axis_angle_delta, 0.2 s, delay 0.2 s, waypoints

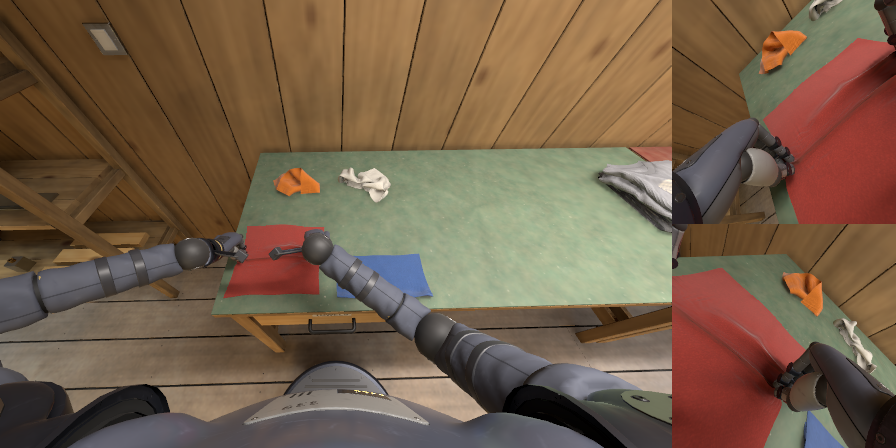R 499 73 816, 0 0 -100, 99 15 0, 0, tips 15 40 125, 21 48 125, 2 49 125, -13 47 121, -28 49 109. L 486 304 817, 0 0 -100, -100 8 0, 0, tips 15 -38 125, 21 -52 126, 3 -49 125, -13 -47 122, -28 -49 109. Base. Head 0 52. Camera 123 0 1453, 62 0 -79, 0 -100 0

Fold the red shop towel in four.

right position: 0.0 -0.1 -0.3; rotation: -0.61 0.68 -0.39 0.2; thumb: 0.5 3.5 -1.8; index: -0.3 -1.9 -0.9; middle: 0.3 -0.9 -0.5; ring: 0.0 0.0 0.0; little: 0.0 0.1 0.0
left position: 0.0 0.1 -0.4; rotation: -0.76 -0.58 0.31 0.4; thumb: 0.5 -3.8 -2.0; index: -0.2 2.0 -1.0; middle: 0.2 0.9 -0.5; ring: 0.0 0.0 0.0; little: 0.0 0.0 0.0
base: 0.0 0.0 0.0
